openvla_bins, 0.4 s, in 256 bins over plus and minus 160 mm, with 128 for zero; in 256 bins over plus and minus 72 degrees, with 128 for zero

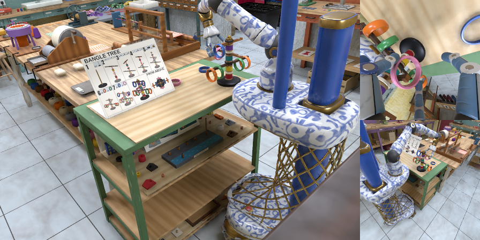R 205 -378 1687, 30 94 17, 45 -29 84, 88, tips 0 -55 146, 50 29 147, -39 19 147. Base. Camera 1560, -7 -86 -51

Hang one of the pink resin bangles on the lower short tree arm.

132 137 129 119 133 123 131 128 128 128 128 128 128 128 128 128 128 128 128
